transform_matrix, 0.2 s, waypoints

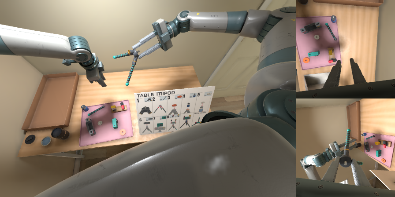R 574 -172 1222, -3 94 -33, -37 -31 -88, 40. L 593 42 1071, 17 -5 -98, 97 -17 18, 30. Base. Camera 117 -29 1611, 44 -19 -87, -40 -92 0
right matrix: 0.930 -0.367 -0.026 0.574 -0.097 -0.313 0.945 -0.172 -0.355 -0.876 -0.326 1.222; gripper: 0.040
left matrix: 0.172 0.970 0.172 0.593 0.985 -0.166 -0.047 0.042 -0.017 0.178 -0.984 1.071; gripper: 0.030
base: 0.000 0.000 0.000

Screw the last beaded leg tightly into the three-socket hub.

right matrix: 0.666 -0.744 -0.058 0.573 -0.151 -0.211 0.966 -0.172 -0.730 -0.635 -0.253 1.223; gripper: 0.031
left matrix: 0.067 0.991 0.118 0.590 0.997 -0.063 -0.034 0.082 -0.026 0.120 -0.992 1.005
